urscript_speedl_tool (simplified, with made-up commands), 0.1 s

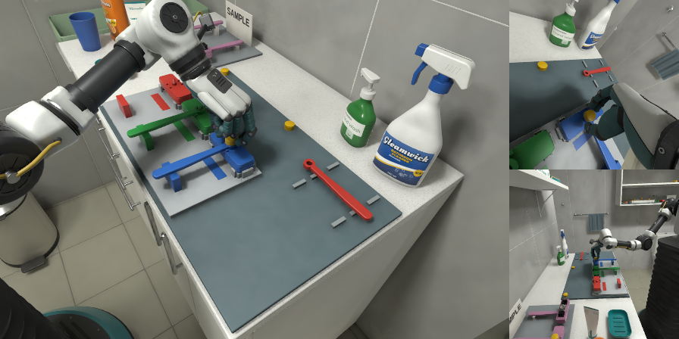R -31 398 485, -1 100 0, 93 1 -38, 28, tips 14 25 125, 24 68 126, 7 68 125, -10 39 65, -21 39 59. Base. Camera 485, 3 71 70, 100 -4 0

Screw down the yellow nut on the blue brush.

speedl(in_tool([-0.001, 0.001, 0.003, 0.02, -0.02, -1.90]), a=5)
rq_move(182)
set_thumb([0.000, 0.000, 0.000])
set_index([0.000, 0.000, 0.000])
set_middle([0.000, 0.000, 0.000])
set_ring([0.000, 0.000, 0.000])
set_little([0.000, 0.000, 0.000])
set_base([0.000, 0.000, 0.00])
